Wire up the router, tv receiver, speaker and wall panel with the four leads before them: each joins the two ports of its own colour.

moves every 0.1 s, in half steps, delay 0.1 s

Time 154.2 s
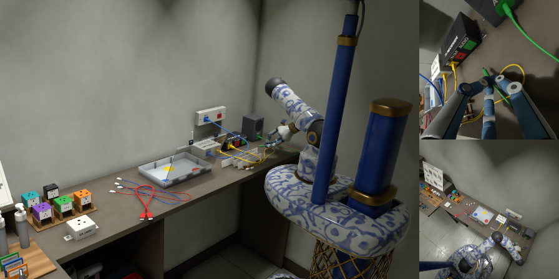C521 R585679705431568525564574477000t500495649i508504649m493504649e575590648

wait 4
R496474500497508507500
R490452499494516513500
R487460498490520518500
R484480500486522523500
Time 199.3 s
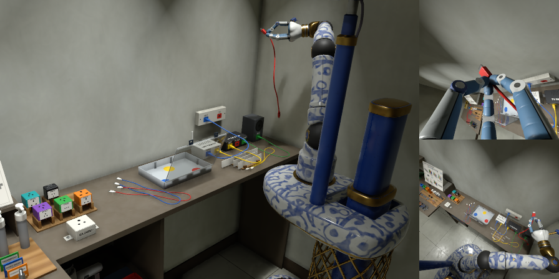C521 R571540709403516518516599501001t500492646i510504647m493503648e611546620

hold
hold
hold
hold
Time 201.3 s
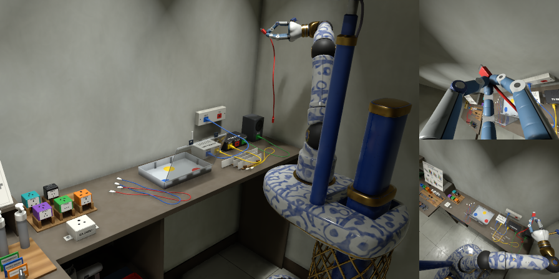C521 R571540709403516518516599501001t500492646i510504647m493503648e611546620

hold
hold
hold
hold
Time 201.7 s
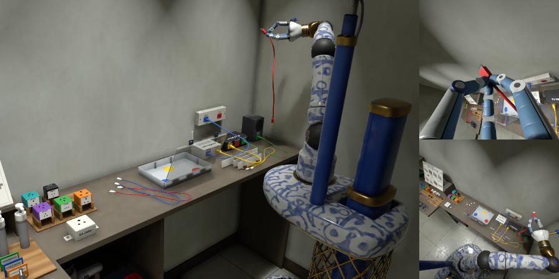C521 R571540709403516518516599501001t500492646i510504647m493503648e611546620

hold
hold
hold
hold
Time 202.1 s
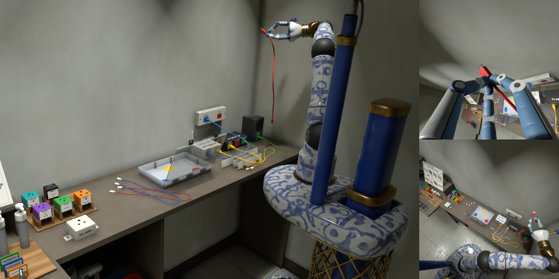C521 R571540709403516518516599501001t500492646i510504647m493503648e611546620

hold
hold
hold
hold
R491512512497506499500
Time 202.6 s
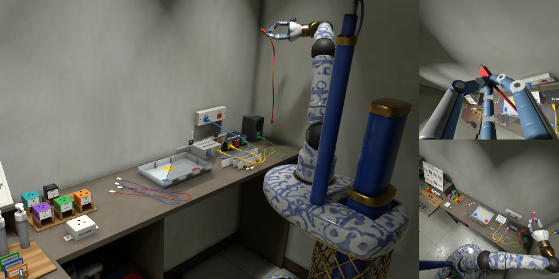C521 R571540709403516518516599501001t500492646i510504647m493503648e611546620

R483524522494510501500
R478528525494512501500
R480528526493512500500
R480528526493512500500
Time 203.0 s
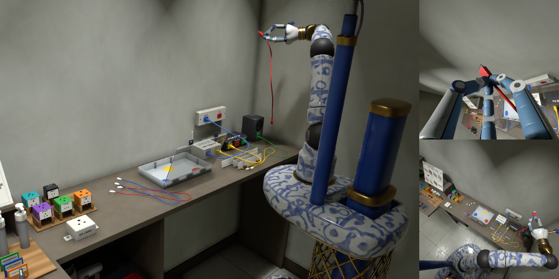C521 R568545714404516524515599496001t500492646i510504647m493503648e609545619

R480530528493512500500t500503499i494498497
R480530526494512501500i493498497
R480528526494512501500
R480526526493512500500m509496496
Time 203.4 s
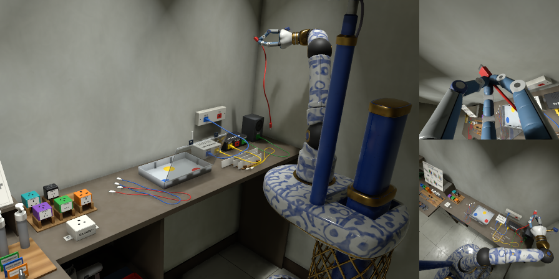C521 R563552720407517532514598489001t500492646i509504647m493503648e606545620

R479528527493514500500i494498497m508497496
R480528526493514500500
R481524523494512501500
R489516513i493498496m509496495
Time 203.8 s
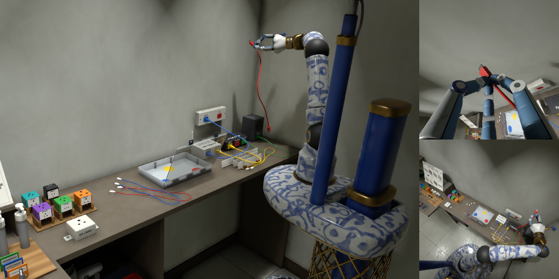C521 R559558726410519539513598483001t500492646i510504647m494503648e604546620

Rt500504498i492497496m510495495
R500498500
Rt500505498i491496496m511495494
Rt500506497i490496495m512494493
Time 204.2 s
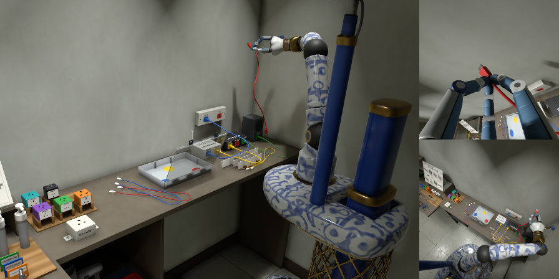C521 R558560727411518541512598482001t500492646i510504647m494503648e603546620

hold
Ri490496495
hold
hold
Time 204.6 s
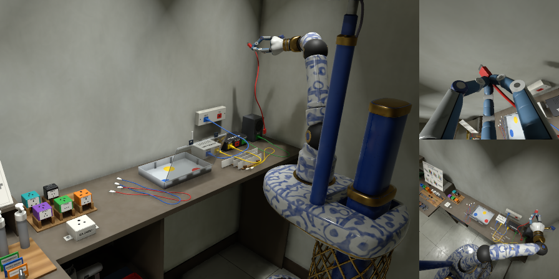C521 R558560727411518541512598482000t500492646i509503647m494502648e603546620

hold
hold
hold
hold
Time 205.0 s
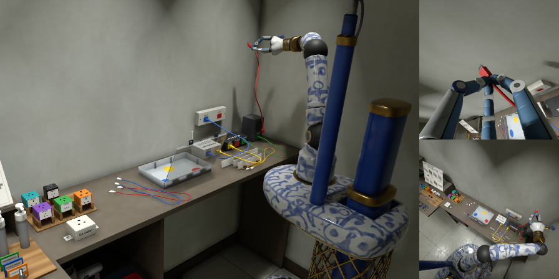C521 R558560727411518541512598482000t500492646i509503647m494502648e603546620

hold
hold
hold
hold
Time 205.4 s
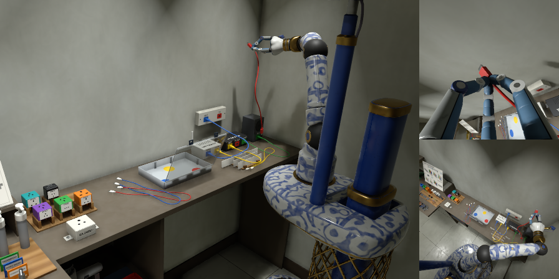C521 R558560727411518541512598482000t500492646i509503647m494502648e603546620

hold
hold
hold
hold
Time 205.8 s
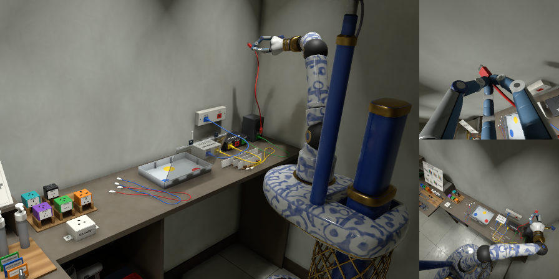C521 R558560727411518541512598482000t500492646i509503647m494502648e603546620

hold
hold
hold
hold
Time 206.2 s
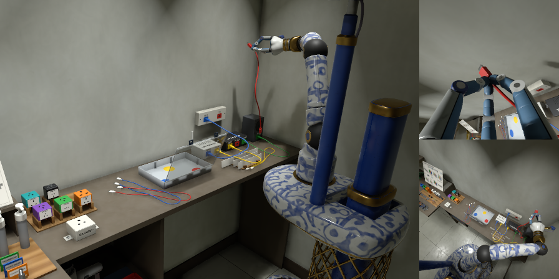C521 R558560727411518541512598482000t500492646i509503647m494502648e603546620

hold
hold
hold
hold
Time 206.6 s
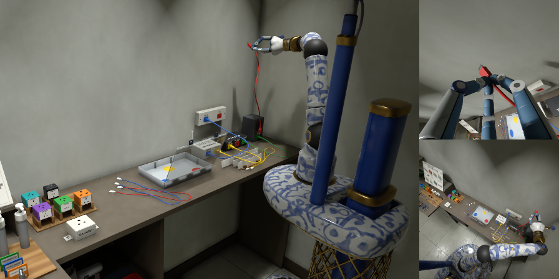C521 R558560727411518541512598482000t500492646i509503647m494502648e603546620

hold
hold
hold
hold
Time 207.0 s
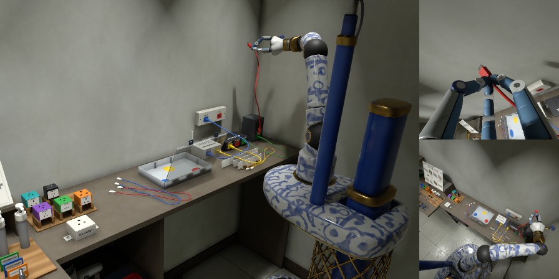C521 R558560727411518541512598482000t500492646i509503647m494502648e603546620

R498524501500502500500
R496548505
R494556506
R494556506499502498500
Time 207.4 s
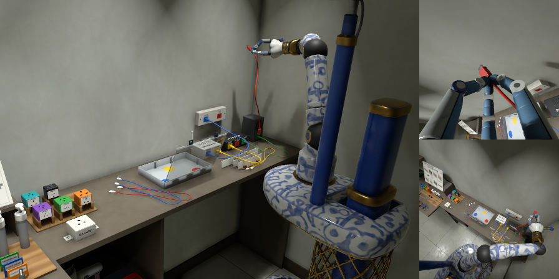C521 R557566728411518542511598482000t500492646i509503647m494502648e603546621

R494558506
R496558505
R502564503500492500500
R511572498500484500500
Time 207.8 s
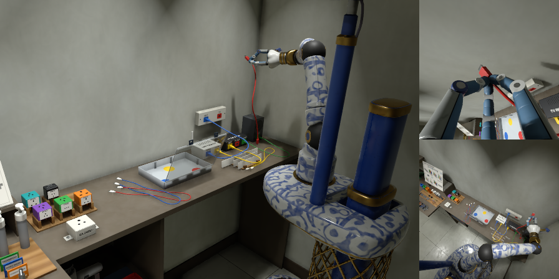C521 R556579729411519542512598482000t500492646i509503647m494502648e602549625

R520582490499484498500
R529586483498484497500
R537582473496486489500
R542580468491490482500
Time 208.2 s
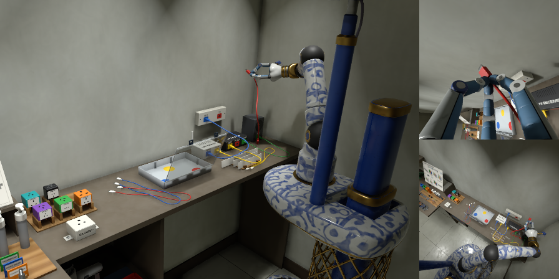C521 R561598725407521530516597482000t500493646i509503647m494502648e605555632

R539574465489494474500
R538570466489496469500
R531568470488498468500
R523566472487500466500
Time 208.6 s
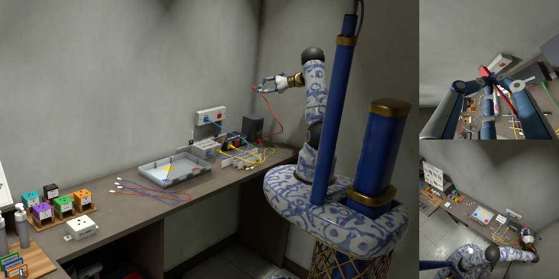C521 R570615718412541524535590476000t500493646i509503647m494502648e604554631

R514566473487504466500
R506568475485506467500
R493574476487510470500
R481582476489516474500
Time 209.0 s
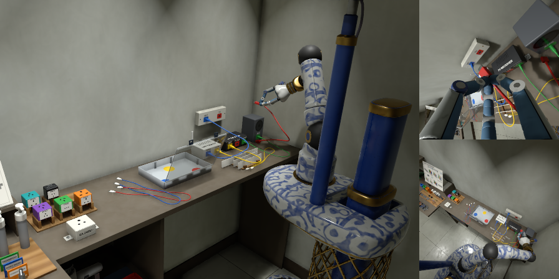C521 R573631712425563522554576465000t500493646i509503647m494502648e599552628

R465582477492520484500
R453580479496524493500
R451580473498526497500
R457580467499526498500
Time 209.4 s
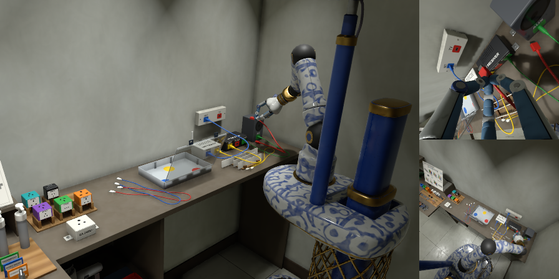C521 R565650707436571530555569453000t500493646i509503647m494502648e592552627

R476582461499524498500
R491584458499520498500
R498580469502516499500
R495570484502512499500
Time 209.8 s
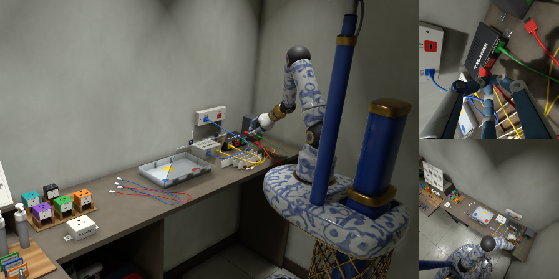C521 R561668699442571539547569444000t500493646i509503647m494502648e588556630

R485550502
R480530514500504500500
R486514511
R495504503500500500500
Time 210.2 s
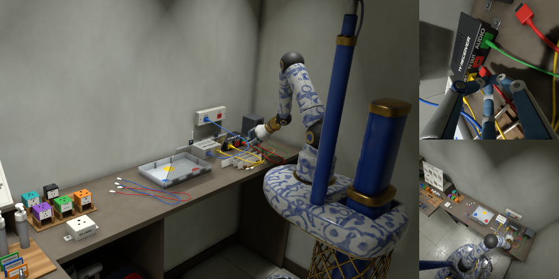C521 R558678699445572542544569442000t500493646i509503647m494502648e585562634

hold
hold
hold
hold
R501498502
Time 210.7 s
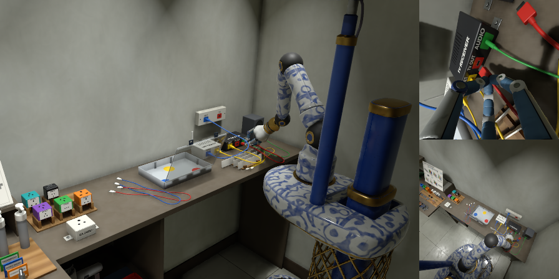C521 R557678700444572542544569442000t500493646i509503647m494502648e585562634

hold
hold
hold
R494504506
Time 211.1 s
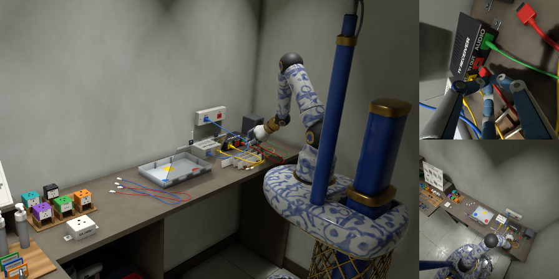C521 R557678700444572542544569442000t500493646i509503647m494502648e585562634

R489508509503500501500
R486512511505498501500
R486512511
R488510507503500501500
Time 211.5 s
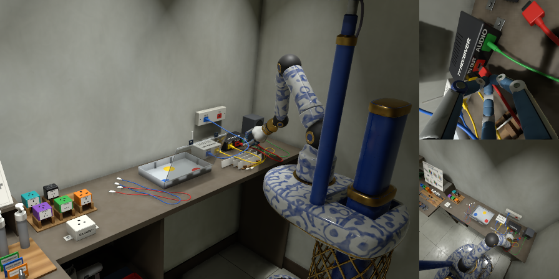C521 R555680702444570543544570444000t500493646i509503647m494502648e583564636

R489508502
R489506502
R489504502
R491504501
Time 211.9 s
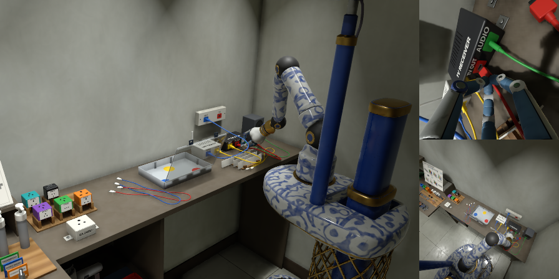C521 R553682702444570544544570444000t500493646i509504647m494503648e582566636

R492504502500498500500t500504498i492497496m510495494
R496498509498488497500
R500492516495480496500
R501494513496484498500
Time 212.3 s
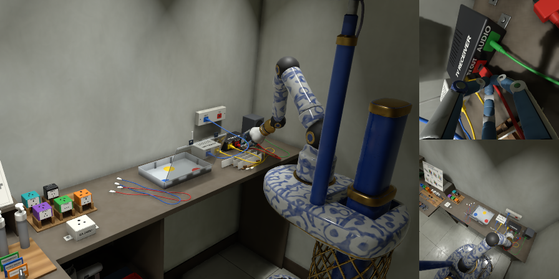C521 R553681703442572538550568447000t500494645i509505647m494504648e583566637

hold
hold
R498500504
R500500500
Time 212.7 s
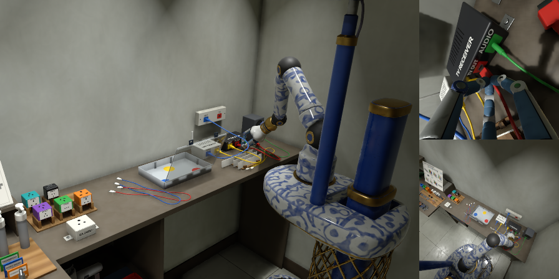C521 R553681704441573536552568448000t500494645i509505647m493504648e584566638

R500500496508506502500
R501502495515512505500t500504498i491495495m512493493
R502500496
Rt500504498i492496496m511494494
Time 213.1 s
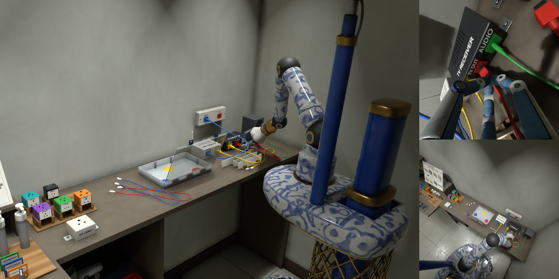C521 R553681703442569544547572450000t500493646i509504647m493503648e583566637

R502500499
hold
Ri492497496
hold
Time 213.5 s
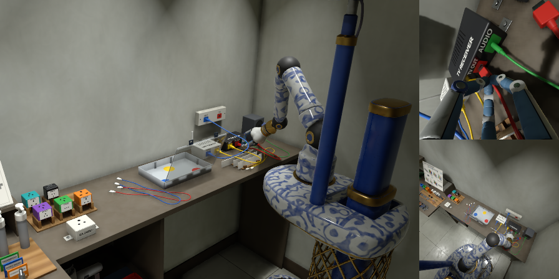C521 R554681703442569544547572450000t500493646i509504647m493503648e583566637

R497500499501500497500i491496495m512494493
R495500499500502488500t500505498i490496495
R495498499502502487500t500504498i492497496m511495494
R497498499500500493500
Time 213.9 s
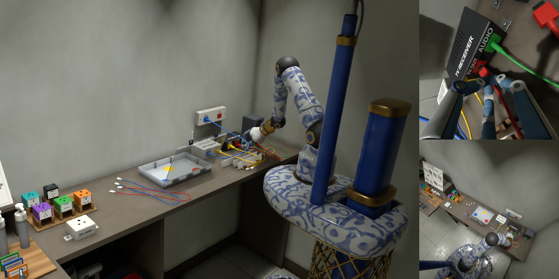C521 R553681703446572545551570450000t500493646i509504647m493503648e581565635

R498502501i491496495m512494493
R494504501i492497496m511495494
R491504501
R489506502
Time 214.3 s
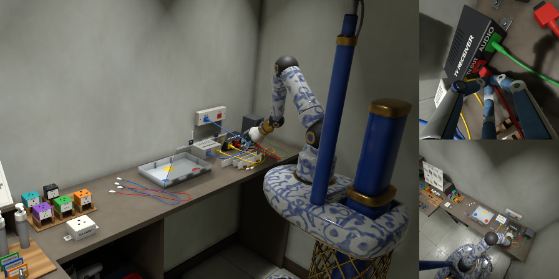C521 R553682703447573544552569449000t500493646i509504647m494504648e580565635

R491502505497492499500
R494492513491482493500
R499490517492482491500
R497494511497490495500
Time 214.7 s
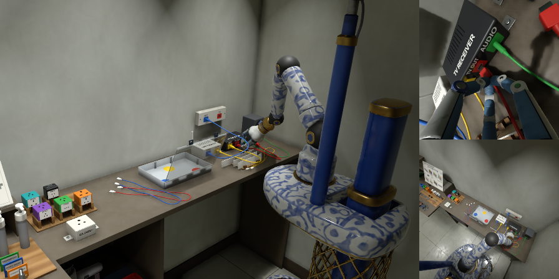C521 R553681704447577536559564451000t500494645i508506647m493505649e582565636

hold
R494500506
hold
hold
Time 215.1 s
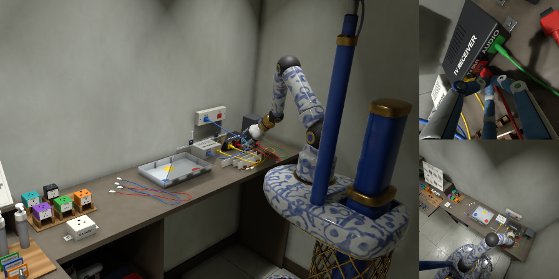C521 R553681704447577535561563452001t500494645i508506647m493505649e583565636

R500502500
R504502495502500503500
R505502490505510516500i491495496m512493493
R509500488507520524500i492496496m511494494
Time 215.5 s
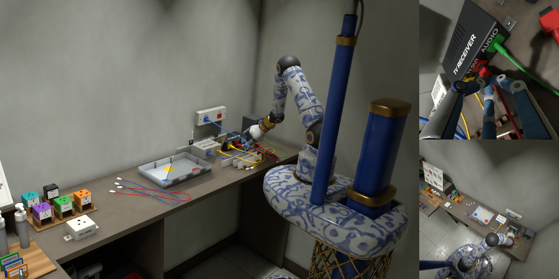C521 R553681703444574538556567451000t500493645i509504647m493503648e584565636

R508500493508516516500
hold
hold
hold
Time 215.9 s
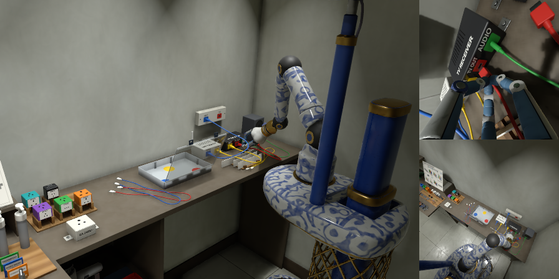C521 R554681702442569544547572450000t500493646i508504647m493503649e584565637

R499498498507500489500
R497498499514502477500
R493498497517502474500
R496498498515502475500
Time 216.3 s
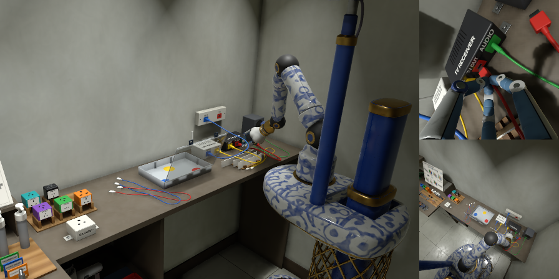C521 R554681702452572550556569455000t500493646i508504647m493503649e578563633

R497500499509502483500
hold
R500500500
hold
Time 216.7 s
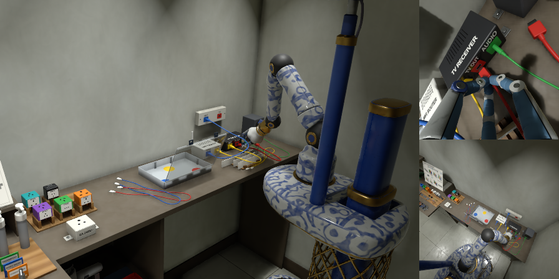C521 R554681702457573553561567457000t500493646i508504647m493503649e574563630

hold
hold
R500498500504500502500
R500496500508500502500e481508495
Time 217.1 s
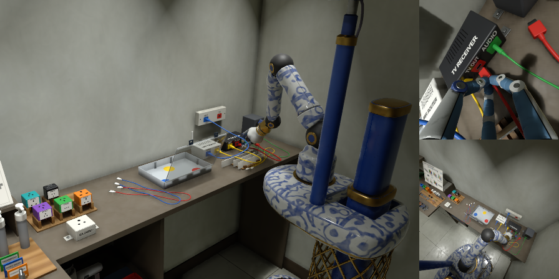C521 R554681702457572554561568458000t500493646i508504647m493503649e574563630

R498498501
R497500502e484508496
R498502504e486508497
R496502505
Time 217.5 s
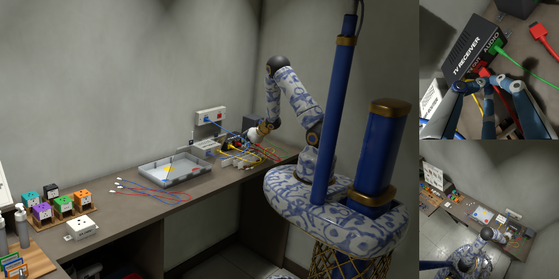C521 R553681702457571556561569460000t500493646i508504647m493503649e570565629

R495500503
R497500502
R497500502
R498500504t500505498i491496495m513494493
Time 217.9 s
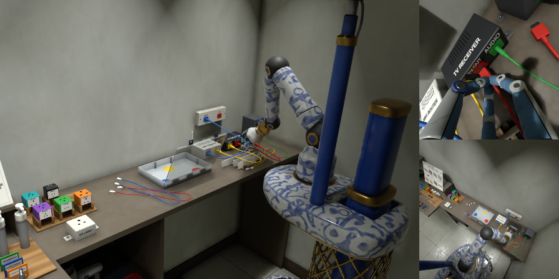C521 R553681703457571556561569460000t500493646i508504647m493503649e570565629

R498498504t500504498i492497496m511494493
Rt500505498i491496495m513493493
Rm513493492
hold
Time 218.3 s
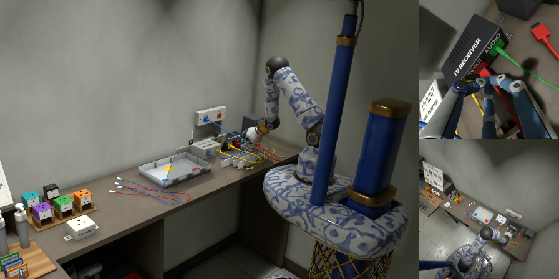C521 R553681703457571556561569460000t500494646i508504647m493504649e570565629

R499500503501500502500t500504498i492496496m512493493
R501502502503500512500
R504504502503500524500
R503504505502500527500t500505498i491495495m513493493
R501504506502502527500m513493493
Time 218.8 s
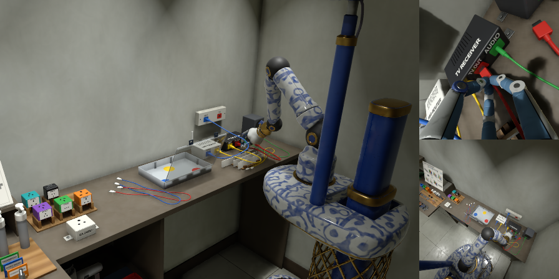C521 R553681703449565557553575461000t500494646i508504647m493504649e573568633

R495502508501502518500m513492493
R488500512i490495495m513492492
R485498514
R484498516m513490492
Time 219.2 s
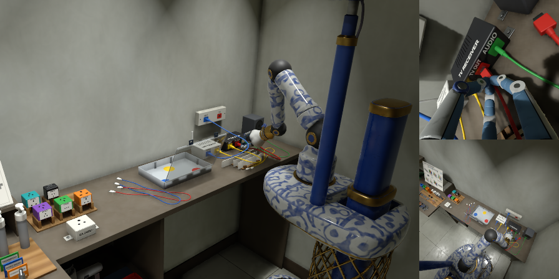C521 R553681703444560557545580460000t500495645i508506647m494506649e574570636

R484498519
R484498519
R485498518
R485500521
